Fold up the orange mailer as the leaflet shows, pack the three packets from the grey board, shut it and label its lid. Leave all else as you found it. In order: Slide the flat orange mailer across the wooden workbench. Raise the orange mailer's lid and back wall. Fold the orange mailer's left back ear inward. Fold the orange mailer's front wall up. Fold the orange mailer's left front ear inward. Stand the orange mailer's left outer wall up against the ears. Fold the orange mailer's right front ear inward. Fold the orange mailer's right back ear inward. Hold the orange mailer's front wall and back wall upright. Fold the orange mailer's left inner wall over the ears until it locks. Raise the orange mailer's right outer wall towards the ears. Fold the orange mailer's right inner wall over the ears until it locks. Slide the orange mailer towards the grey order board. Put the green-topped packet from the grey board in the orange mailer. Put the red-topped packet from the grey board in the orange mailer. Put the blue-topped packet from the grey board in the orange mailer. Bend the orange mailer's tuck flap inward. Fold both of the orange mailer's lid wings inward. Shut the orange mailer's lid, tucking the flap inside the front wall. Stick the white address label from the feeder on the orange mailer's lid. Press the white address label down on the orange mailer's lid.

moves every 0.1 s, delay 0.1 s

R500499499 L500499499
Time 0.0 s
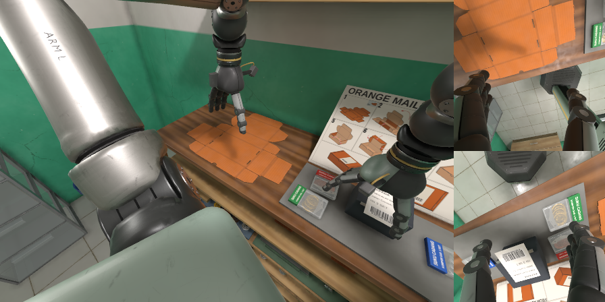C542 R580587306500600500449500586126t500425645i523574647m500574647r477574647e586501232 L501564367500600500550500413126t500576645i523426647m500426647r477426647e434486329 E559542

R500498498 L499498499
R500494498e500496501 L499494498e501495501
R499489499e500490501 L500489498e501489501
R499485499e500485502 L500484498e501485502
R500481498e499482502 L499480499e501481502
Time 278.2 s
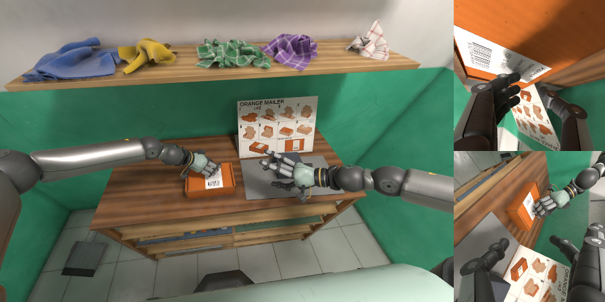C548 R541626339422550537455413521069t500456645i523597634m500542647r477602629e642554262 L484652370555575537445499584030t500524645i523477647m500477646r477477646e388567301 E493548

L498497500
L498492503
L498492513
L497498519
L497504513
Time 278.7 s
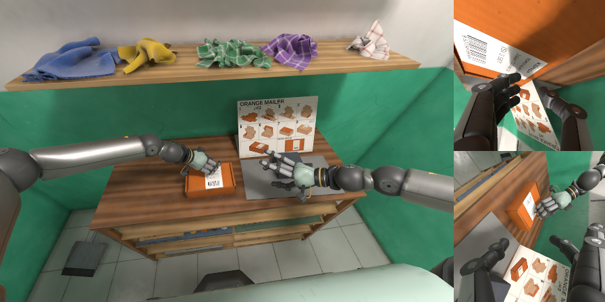C548 R541626339422550537455413521069t500456645i523597634m500542647r477602629e642554262 L484650373554575537445499583030t500524645i523477647m500477646r477477646e389565302 E493548

L498508505
L499506500
hold
Li500499500
hold
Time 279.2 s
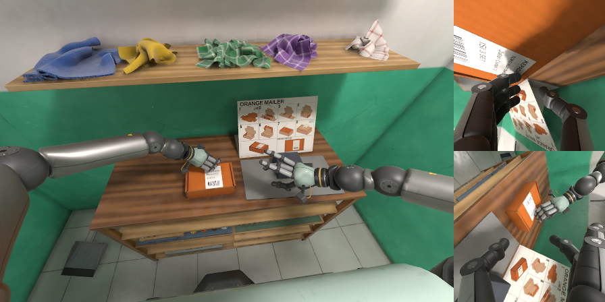C548 R541626339422550537455413521069t500456645i523597634m500542647r477602629e642554262 L483652378555575537445499583030t500524645i523478646m500477646r477477646e391567304 E493548

hold
hold
L498491497t500502500i500497501m500498500r500498500
L497479495t500506500i500493501m500495500r500494500
L491476490t500509500i500491500m500491500r500491500
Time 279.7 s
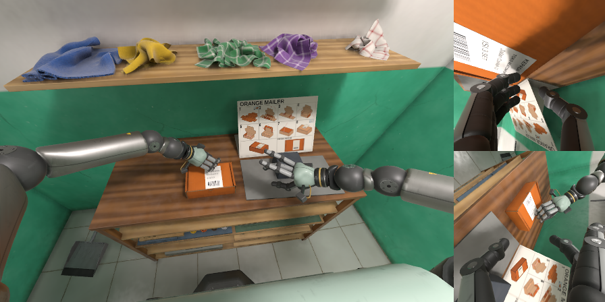C548 R541626339422550537455413521069t500456645i523597634m500542647r477602629e642554261 L483650377555575537445499583031t500525645i523476647m500476646r477477646e391566303 E493548

L483481482t500511500i500490500m500489500r500489500
L475483474t500512500i500489500m500488500r500488500e473488479
L469483468t500513500i500489500m500488500r500488500e469487473
L467484466i500491500m500491500r500491500e468487469
L467485465r500494500
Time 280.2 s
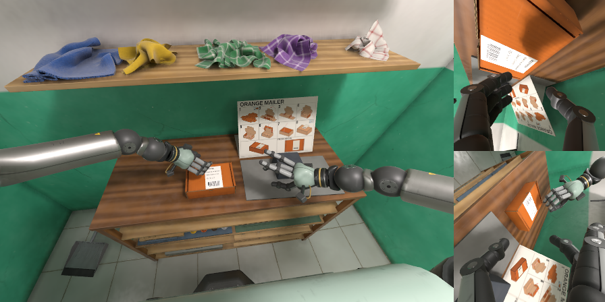C548 R541626339422550537455413521069t500456645i523597634m500542647r477602629e642554262 L471640365554575537445499583061t500540645i523461647m500461647r477461647e378560294 E493548

L467484466
L468483467
L468484466
L469485466
L473486472
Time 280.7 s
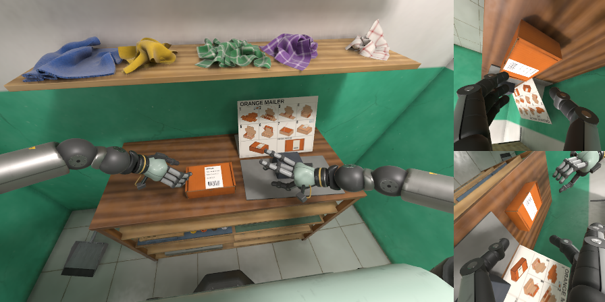C548 R541626339422550537455413521069t500456645i523597634m500542647r477602629e643554262 L453631347554575537445499583069t500544645i523458647m500458646r477457647e362554272 E493548

L479489478
L489494488
hold
L500500500
hold
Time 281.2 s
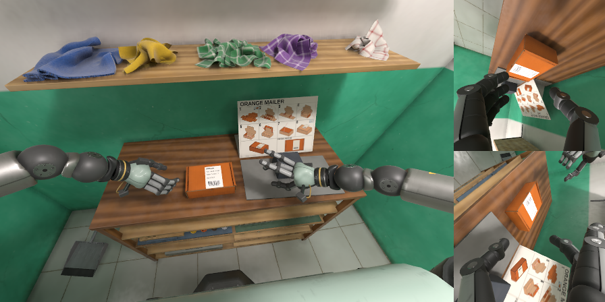C548 R541626340422550537455414521069t500456645i523597634m500542647r477602629e643554262 L445627340554575537445499583069t500544645i523457647m500457646r477457647e357552258 E493548

hold
hold
hold
hold
hold
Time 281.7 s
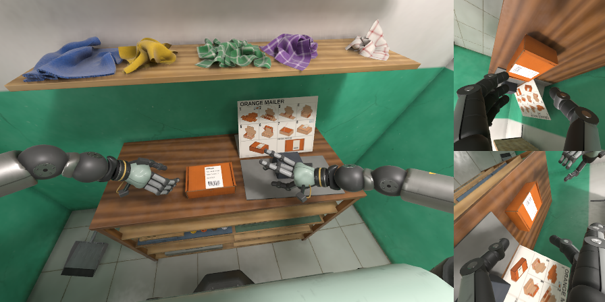C548 R541626340422550537455413521069t500456645i523597634m500542647r477602629e643554262 L445627340554575537445499583069t500544645i523457647m500457646r477457647e357552258 E493548

hold
hold
hold
hold
hold
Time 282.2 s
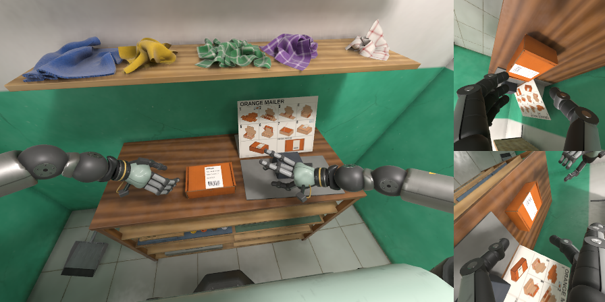C548 R541626340422550537455413521069t500456645i523597634m500542647r477602629e643554262 L445627340554575537445499583069t500544645i523457647m500457646r477457647e357552258 E493548

done
